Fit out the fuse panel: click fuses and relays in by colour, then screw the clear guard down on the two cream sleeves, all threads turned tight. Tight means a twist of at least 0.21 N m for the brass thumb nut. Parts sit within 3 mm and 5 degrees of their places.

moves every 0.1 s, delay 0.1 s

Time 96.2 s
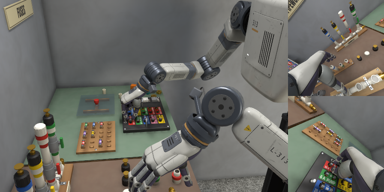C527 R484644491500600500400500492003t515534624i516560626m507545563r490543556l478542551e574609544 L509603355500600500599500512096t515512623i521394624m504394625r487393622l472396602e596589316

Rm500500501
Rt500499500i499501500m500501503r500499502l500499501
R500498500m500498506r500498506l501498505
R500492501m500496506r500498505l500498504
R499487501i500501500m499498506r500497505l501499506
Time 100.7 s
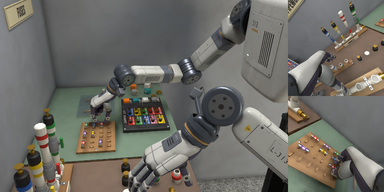C527 R454644482500600500401500489009t515529625i516563625m506544575r490540566l479539560e549607527 L509603355500600500599500512096t515512623i521394624m504394625r487393622l472396602e596589315

R500506500t500506500i500496501
hold
Rt500506500i500495500
Rt500506500i501492500
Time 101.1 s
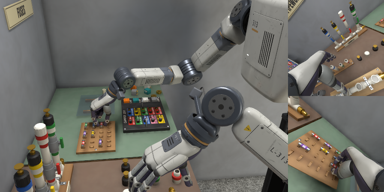C527 R454647482500600500401500489004t515533625i516561626m506543575r490540566l479539560e550607527 L509603355500600500599500512096t515512623i521394624m504394625r487393622l472396602e596589315

Rt500506500
Rt500503499i501496499
Rt501507497i501492496m500500498r500501499l500500499
Rt501511495i502488494m500500497r500500497l500500497
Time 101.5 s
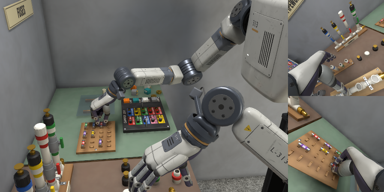C527 R454647482500600500401500489000t515536626i516558627m506543574r490540566l479539560e550607527 L509603355500600500599500512096t515512623i521394624m504394625r487393622l472396602e596589315

R500500501t502513495m500500497
R500494501m500500497r500500497
R502488501i502489496m500500497r500500497l501501498
R513483506m500500497l501501498
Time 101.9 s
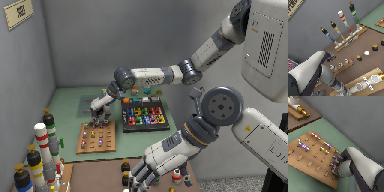C527 R454647482500600500401500489000t515537624i516557625m506544571r491540563l479539557e550607527 L509603355500600500599500512096t515512623i521394624m504394625r487393622l472396602e596589315

R528482514t501511497m500500497r500500497l501501498
R545484523m500500497l500500498
R555486527m500500497r499500497l500500498
R560492530
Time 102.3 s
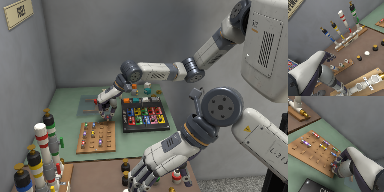C527 R463640487499600500401499489000t515537624i516557625m506544568r491540560l479540554e556607535 L509603355500600500599500512096t515512623i521394624m504394625r487393622l472396602e596589315

R561497530t502511496m500500497r500501498l500500498
R561500530e555480545
R562501531e557473544
R562503531m500501498r499501499l500501499
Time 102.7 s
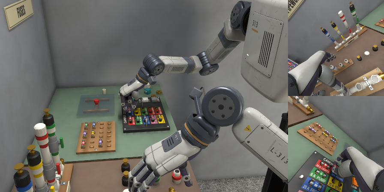C527 R486638498499600500401499489000t515537624i516557625m506544564r490541557l479540552e576604551 L509603355500600500599500512096t515512623i521394624m504394625r487393622l472396602e596589315

R560507529
R551510525
R540511520r500502499
R524508512
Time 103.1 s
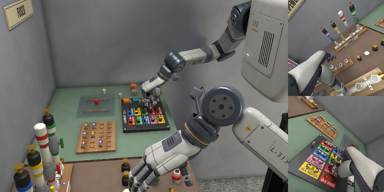C527 R508640510499600500401499489000t515537624i516557625m506545563r490541556l478541551e597591565 L509603355500600500599500512096t515512623i521394624m504394625r487393622l472396602e596589315

R510504505
hold
hold
hold
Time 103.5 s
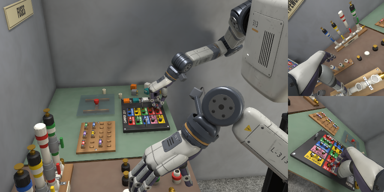C527 R514642513499600500401499489000t515537624i516557625m506545562r490543556l478541551e604587567 L509603355500600500599500512096t515512623i521394624m504394625r487393622l472396602e596589315

R500504500500503499500
R500507501500505499500
R500507500500505500500
R500505501t501508497i501491497
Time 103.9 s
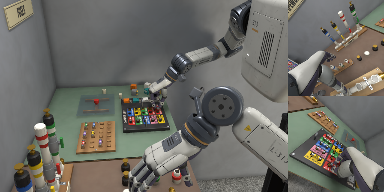C527 R514643513500600500400500492000t515537624i516557625m506545562r490543556l478541551e604589566 L509603355500600500599500512096t515512623i521394624m504394625r487393622l472396602e596589316

Rt500503499i500497499
Rt500499500i500501500
Rt500497500i500503500
Rt500496500i500503500
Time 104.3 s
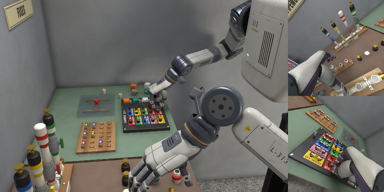C527 R514645513500600500400500494000t515536624i516558626m506545562r490543556l478541551e605590565 L509603355500600500599500512096t515512623i521394624m504394625r487393622l472396602e596589316

hold
Ri500502500m500500501r500499501l500500501
Rm500499505r500498504
R500499500t500499500m500499504l501498505
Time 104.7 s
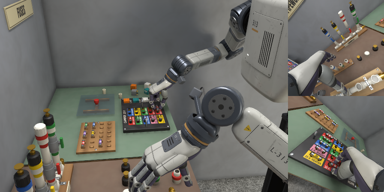C527 R514645513500600500400500494005t515533624i516561626m506545563r490543556l478541551e605590565 L509603355500600500599500512096t515512623i521394624m504394625r487393622l472396602e596589316

R500493500i499500500m500499507r500499507l500499503
R499487500500500499500t500504501i500495500m500500508r500499507l501498507
R499488500m500500507
Rt500505500i500494500
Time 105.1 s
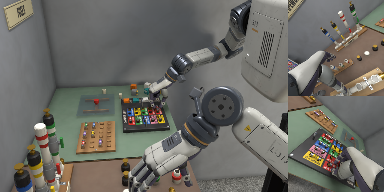C527 R514642513500600500400500494005t515532624i516561626m506543570r490541563l478540556e604589566 L509603355500600500599500512096t515512623i521394624m504394625r487393622l472396602e596589316

Rt500506500i500494500
Rt500506500i501494500
Rt500505500i501495499
R500501500t500504499i501495499
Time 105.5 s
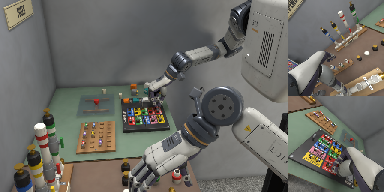C527 R514641513501600500400501494000t515539625i516554626m506544574r490540566l479539560e604589566 L509603355500600500599500512096t515512623i521394624m504394625r487393622l472396602e596589316

R500505500t501508497i502491497m500500498r500500498l500501498
R500509500t501505498i501493498m500500497r500500497l500500497
R500512500m500500497r500500497
R501514500t501507497i501491497m500500497r500500497l500500498
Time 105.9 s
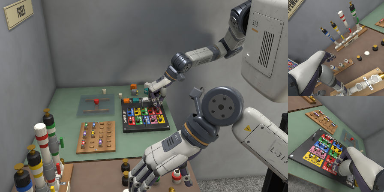C527 R514642513501600500400501494000t515541624i517552626m506544572r490540564l479539558e604589566 L509603355500600500599500512096t515512623i521394624m504394625r487393622l472396602e596589316

R502518501i501492497m500500497r500501498l500501498
R502521501m500500497r500501498
R502521502r500501498l500501498
hold
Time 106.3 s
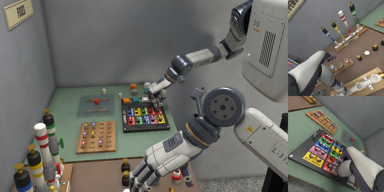C527 R513644513499600500400499494000t514539624i517549625m506544569r490541561l478540556e604591565 L510603354500600500599500512096t515512623i521394624m504394625r487393622l472396602e596589316

hold
R501504501500500499500
R498492499t501506499i500500499m500500501r500500501l501500501
R486488489t501498500i499508501m500500504r500499504l501499503
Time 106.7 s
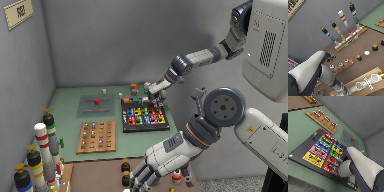C527 R513644513499600500400499494000t514538624i517548625m506544568r490541560l478540554e604591565 L510603354500600500599500512096t515512623i521394624m504394625r487393622l472396602e596589316

R473487477500499500500t501493500i498517502m500500506r500499505
R461491464t500493500i497518502r500499505l500498503
R453493458t500494500i499510499r500500502l500500502
R448496455500499500500r500500501l500500502
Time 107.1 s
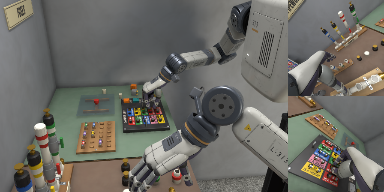C527 R505640506500600500400500493004t515533625i515561627m506544573r490540565l479539557e594597560 L510602355500600500599500512096t515512623i521394624m504394625r487393622l472396602e596589315

R447498454
R447499454500498500500
R448499454
R447499455
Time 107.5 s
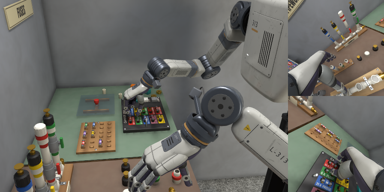C527 R486639488500600500400500492008t515530625i515563625m506544574r490540566l479539559e572609543 L509603355500600499599500512096t515512623i521394624m504394625r487393622l472396602e596589315

R448500455500499500500
R447501455
R448502455
R448504455500499501500
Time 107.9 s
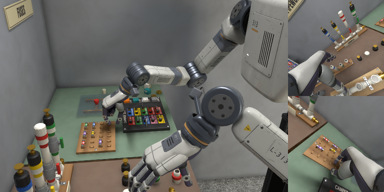C527 R466639471501600501400501490008t515530625i515563625m506544574r490540566l479539559e553610524 L509603355500600500599500512096t515512623i521394624m504394625r487393622l472396602e596589315

R450506456
R457507462
R465508470499499500500
R480505483
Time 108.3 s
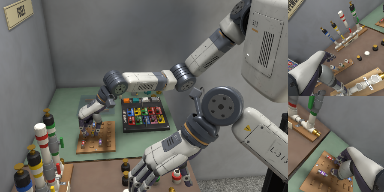C527 R447641454501600501401501489008t515530625i515563625m506544574r490540566l479539559e538605505 L509603355500600500599500512096t515512623i521394624m504394625r487393622l472396602e596589316

R492503494499500501500
hold
hold
hold
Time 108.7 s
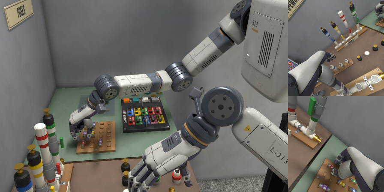C527 R442642449501600500401501488008t515530625i515563625m506544574r490540566l479539559e534602500 L509603355500600500599500512096t515512623i521394624m504394625r487393622l472396602e596589316

hold
R499504500
R499508501
R500511501
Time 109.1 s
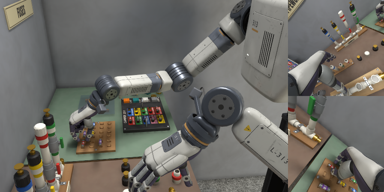C527 R442643450500600500401500489008t515530625i515563625m506544574r490540566l479539559e534602500 L509603355500600500599500512096t515512623i521394624m504394625r487393622l472396602e596589315

R500512501
R500509500
R500506500t500506500i500496500
hold
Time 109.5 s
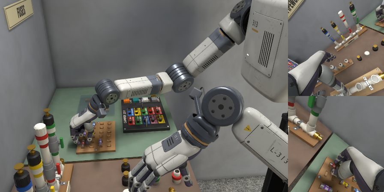C527 R442647450500600500401500489008t515530625i515563625m506544574r490540566l479539559e535603499 L509603355500600500599500512096t515512623i521394624m504394625r487393622l472396602e596589316

R500501500t500506500i500496500
Rt500505500i501496500
Rt500505500i501496500
Rt500502499i500499499
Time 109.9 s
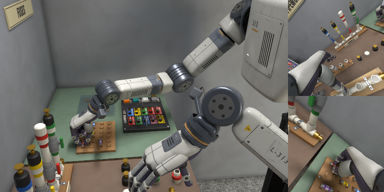C527 R442647450500600500401500489000t515536625i516559626m506544574r490540566l479539559e535603499 L509603355500600500599500512096t515512623i521394624m504394625r487393622l472396602e596589315

Rt500506498i500495498m500500499
Rt501510496i501491497m500500497r500500497l500500498
R500500500t501511496i502489497l501500497
R500495500m500500497
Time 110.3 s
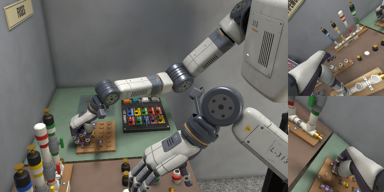C527 R442647450500600500401500489000t515538624i516558625m506544572r490540564l479539558e535603499 L509603355500600500599500512096t515512623i521394624m504394625r487393622l472396602e596589315

R502489502t501511496i502489496m500500497r500500497l501501497
R511484510m500500497
R522485521m500500497r500500497l500500498e514509529
R535486533m500500497r500500497l500500498
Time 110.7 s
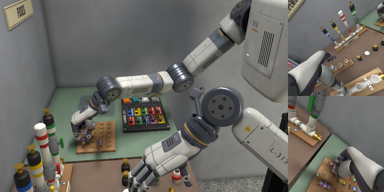C527 R444643452500600500401500489000t515538624i516558625m507544569r491540561l479540555e535603501 L509603355500600500599500512096t515512623i521394624m504394625r487393622l472396602e596589315

R542487541
R547490545m500500497r499501497l500501498
R547494545
R549497546
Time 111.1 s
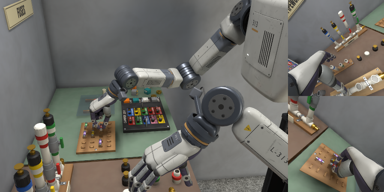C527 R460638467500600500401500489000t515538624i516558625m507544565r490540558l479540552e546608518 L509603355500600500599500512096t515512623i521394624m504394625r487393622l472396602e596589316

R548499545m500501498r500501499l500501499
R548500546
R548501546
R547501546r500502499e548483549
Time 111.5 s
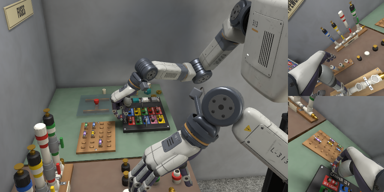C527 R478638485500600500401500489000t515538624i516558625m507545563r490541557l478541551e563610536 L509603355500600500599500512096t515512623i521394624m504394625r487393622l472396602e596589315

R548502546e551476549
R548505546e553470547
R547508544e553467542
R540509537e545468533
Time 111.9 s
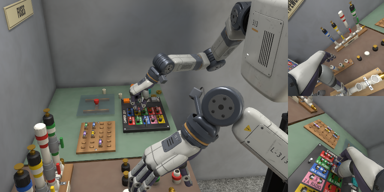C527 R496639502500600500401500489000t515538624i516558625m507545563r490543556l478541551e582602555 L509603355500600500599500512096t515512623i521394624m504394625r487393622l472396602e596589316

R531509528
R517506516
hold
hold
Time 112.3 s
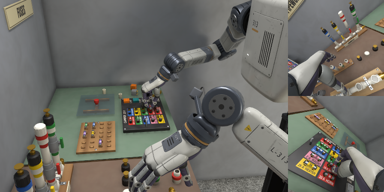C527 R506642512500600500401500489000t515538624i516558625m507545563r490543556l478541551e597591565 L509603355500600500599500512096t515512623i521394624m504394625r487393622l472396602e596589315

hold
R501504501500506500500t502511497
R501507501500511500500
R501508501500510500500
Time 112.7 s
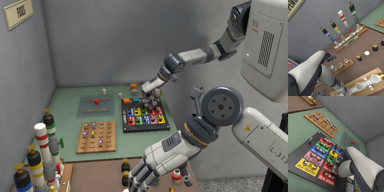C527 R506643512500600500400500493000t515538624i516558625m507545563r490543556l478541551e597592564 L509603355500600500599500512096t515512623i521394624m504394625r487393622l472396602e596589315

R500505500t502508497i501492497
Rt500503499i500497499
Rt500499500i500501500
Rt500497500i500503500
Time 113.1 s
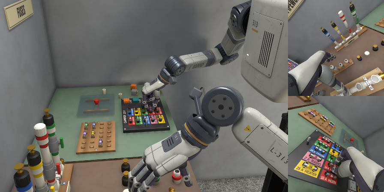C527 R506644512500600500400500499000t515537624i516559625m507545563r490543556l478541551e599596561 L509603355500600500599500512096t515512623i521394624m504394625r487393622l472396602e596589315

Rt500496500i500503500
Rt500497500
Rt500497500m500500501
Rm500501503r500499502l500499504
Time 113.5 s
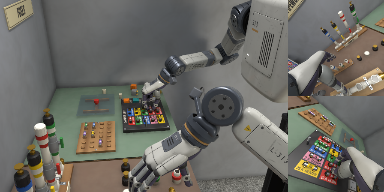C527 R506644512500600500400500499005t515533624i516562625m507545563r490543556l478541551e599596561 L509603355500600500599500512096t515512623i521394624m504394625r487393622l472396602e596589316

R500499500m500499506r500498506l500499503
R499493501t500499500m500497506r500498504l501498506
R499487501t500505500i500496500m499498508r500498508l501498506
R499488501
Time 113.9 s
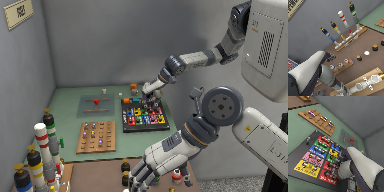C527 R506643512500600500400500499005t515532624i516562625m507543569r490541561l479540556e598596561 L509603355500600500599500512096t515512623i521394624m504394625r487393622l472396602e596589316

Ri500496500
R499499500t500505500i500495500
Rt500504500
Rt500504500i501495500
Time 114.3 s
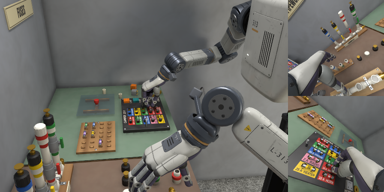C527 R506641512500600500400500499000t515538624i516556626m506543574r490540566l479539560e598595562 L509603355500600500599500512096t515512623i521394624m504394625r487393622l472396602e596589316

R500501500t500504500i501495500
R501505500t500504499i501495499r500500499l500501499
R501510500t500510497i501490497m501500497r500500498l500501498
R500513500t500509497i501491497r500500497l501500497
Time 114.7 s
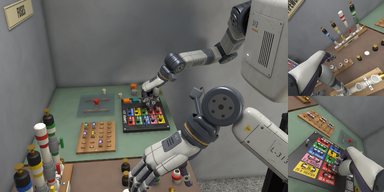C527 R506642512500600500400500499000t515541625i517553626m506543574r490540566l479539559e598595562 L509603355500600500599500512096t515512623i521394624m504394625r487393622l472396602e596589315

R500514500t501507498i501493498m500500497r500500497l501500497
R501517501t501508497i501492497m500500497r500500497
R501521501m500500497l500501498
R501519501m500500497r500501498
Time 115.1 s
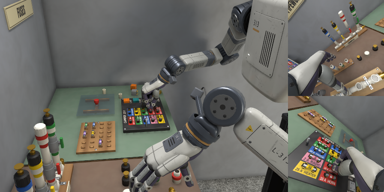C527 R506644512499600500400499499000t514541624i517551625m506544570r490540562l479539556e598596561 L510603354500600500599500512096t515512623i521394624m504394625r487393622l472396602e596589316

Rl500501498
hold
hold
R501504501500500499500t502507498i501495498r499501500l500500501
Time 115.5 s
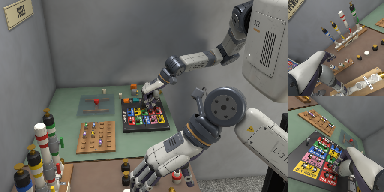C527 R505644512498600500400498499000t514541624i517551625m506544567r491541560l479540554e599596561 L510603354500600500599500512096t515512623i521394624m504394625r487393622l472396602e596589316

R498491500t502500500i500502500m500500503r500500502
R485487494500500500500t501491501i499509500m500500506r500499503l500499504
R471487487500499501500t501488501i499511500m500500506r500498504l500499504
R458491479500498500500t500490500m500499503r500499503l501498503
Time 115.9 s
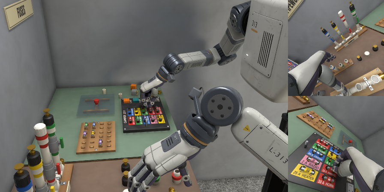C527 R502641511499600500400499499000t515537624i516556625m506543572r490540563l479540557e597596561 L509603355500600500599500512096t515512623i521394624m504394625r487393622l472396602e596589316

R449494476i499505500m500500502l500500502
R443496475500498500500r500501501l500500501
R442499474500497500500r500501501
R442499474500497500500
